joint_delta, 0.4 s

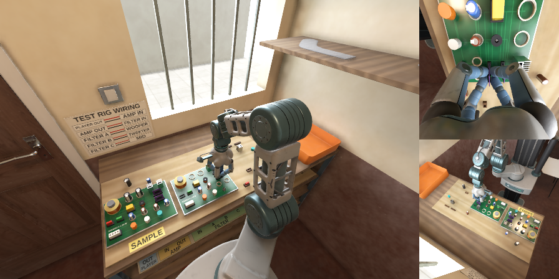R joints 58 -56 6 127 0 48 44, 440 -149 71, -2 0 -100, 70 -71 -1, 11, tips 0 -14 156, 15 0 157, 0 16 156, -14 0 156. Torso joints 573. Base. Camera 15 124 713, 67 -35 -65, -46 -89 0

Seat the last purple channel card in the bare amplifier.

R499501509504500486500489t500513493i479500487m500480488r520500487 B500500500
